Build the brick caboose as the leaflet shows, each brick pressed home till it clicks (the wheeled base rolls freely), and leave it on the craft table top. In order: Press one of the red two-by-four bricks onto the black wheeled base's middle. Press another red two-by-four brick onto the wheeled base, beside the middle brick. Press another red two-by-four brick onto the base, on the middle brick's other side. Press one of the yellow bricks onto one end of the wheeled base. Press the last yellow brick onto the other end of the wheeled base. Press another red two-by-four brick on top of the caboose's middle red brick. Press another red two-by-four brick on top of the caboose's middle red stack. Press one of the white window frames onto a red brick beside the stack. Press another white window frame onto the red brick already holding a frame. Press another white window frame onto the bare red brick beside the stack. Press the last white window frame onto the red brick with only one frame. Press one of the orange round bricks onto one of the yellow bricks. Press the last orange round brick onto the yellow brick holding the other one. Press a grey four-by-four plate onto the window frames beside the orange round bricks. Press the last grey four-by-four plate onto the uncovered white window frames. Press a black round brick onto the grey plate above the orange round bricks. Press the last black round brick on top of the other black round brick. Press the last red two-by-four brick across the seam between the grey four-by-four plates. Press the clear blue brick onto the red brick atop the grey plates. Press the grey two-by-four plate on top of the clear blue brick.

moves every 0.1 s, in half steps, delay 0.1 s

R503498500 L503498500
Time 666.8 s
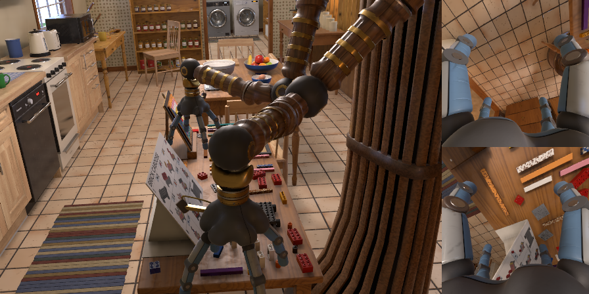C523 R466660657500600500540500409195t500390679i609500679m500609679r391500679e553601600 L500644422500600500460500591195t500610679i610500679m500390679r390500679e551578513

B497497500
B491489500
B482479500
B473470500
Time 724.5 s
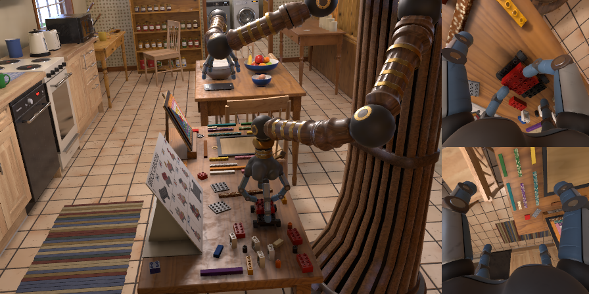C523 R495630809500600500417500444195t500390679i609500679m500609679r391500679e496577706 L529695580500600500600500502049t500534664i615500677m500466663r385500677e592596501

hold
hold
hold
L503504500
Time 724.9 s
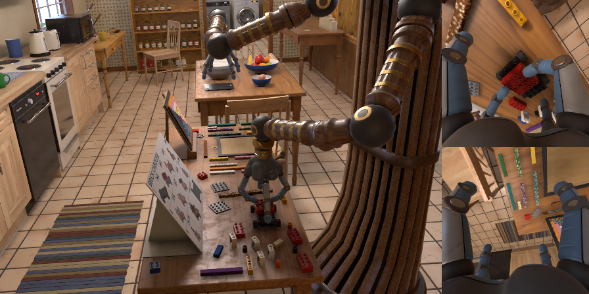C523 R495630809500600500417500444195t500390679i609500679m500609679r391500679e496577706 L529695580500600500600500502049t500534664i615500677m500466663r385500677e592596501

L503506500
L503510498
L503512498
L503514498
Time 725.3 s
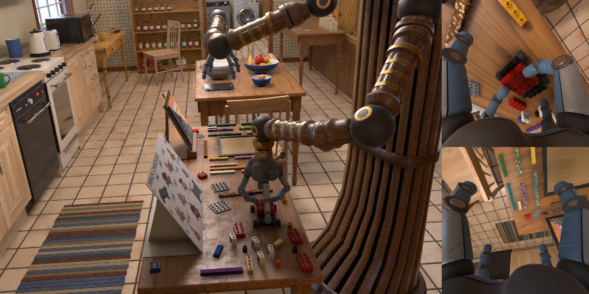C523 R495630809500600500417500444195t500390679i609500679m500609679r391500679e496577706 L529695580500600500600500502049t500534663i615500677m500466662r385500677e592596501

L503516500m501507497
L503518500m500508497
L503520498
L503522498
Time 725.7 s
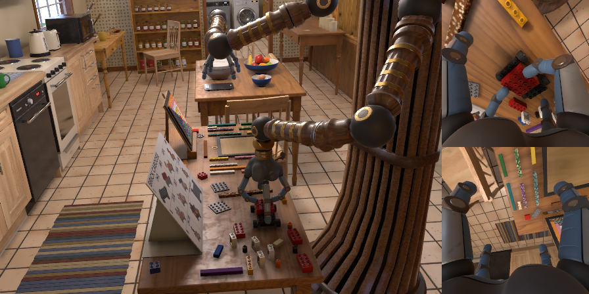C523 R495630809500600500417500444195t500390679i609500679m500609679r391500679e496577706 L529696580500600500600500502049t500535662i615500677m500466661r385500677e592597501

L502522499
L502524499
L503526498
hold
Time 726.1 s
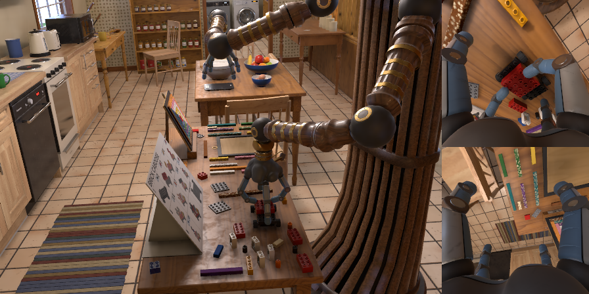C523 R495630809500600500417500444195t500390679i609500679m500609679r391500679e496577706 L529696580500600500600500502050t500535661i615500677m500465660r385500677e592597502

hold
L503516498e493502505
L503508498
L503502498
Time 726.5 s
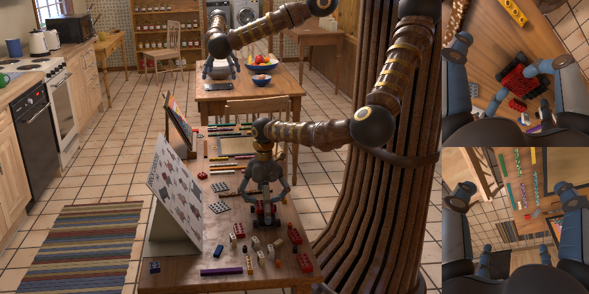C523 R495630809500600500417500444195t500390679i609500679m500609679r391500679e496577706 L529696580500600500600500502050t500535661i615500677m500466661r385500677e591597501

L503500498
L503500500500500500500
hold
hold
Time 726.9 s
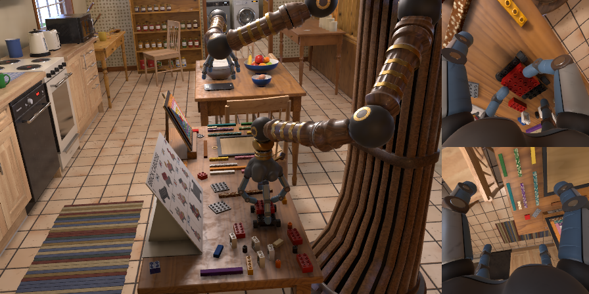C523 R495630809500600500417500444195t500390679i609500679m500609679r391500679e496577706 L529696580501600500600499502049t500534663i615500677m500466663r385500677e591597501

hold
hold
L503502498
hold
